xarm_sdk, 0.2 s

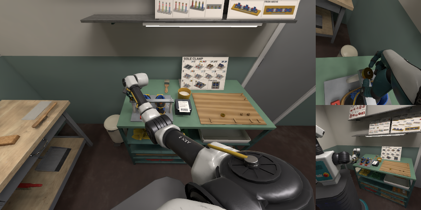R 687 -193 154, 1 -1 -100, 94 33 1, 20, tips 18 23 107, 19 71 108, 6 45 70, -10 42 62, -22 41 56. Base. Head -30 45. Camera 64 -44 710, 61 -35 -71, -50 -87 0
arm.set_servo_cartesian([687.3, -193.1, 154.2, 179.7, 0.8, 109.2])
arm.set_gripper_position(175)
arm.move_thumb(17.8, 23.3, 106.6)
arm.move_index(18.5, 71.4, 108.4)
arm.move_middle(6.4, 44.5, 69.6)
arm.move_ring(-9.7, 42.1, 61.9)
arm.move_little(-21.5, 40.9, 55.7)
base.move(0.0, 0.0, 0.0)
head.move(-30.0, 44.9)

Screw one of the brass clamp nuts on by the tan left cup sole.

arm.set_servo_cartesian([687.5, -193.7, 154.2, 179.7, 0.8, 109.2])
arm.set_gripper_position(153)
arm.move_thumb(4.8, 25.3, 106.6)
arm.move_index(30.5, 68.4, 108.4)
arm.move_middle(6.5, 44.5, 68.9)
arm.move_ring(-9.8, 42.1, 62.0)
arm.move_little(-21.3, 40.9, 55.7)
base.move(0.1, 0.1, 0.0)
head.move(-29.9, 44.9)
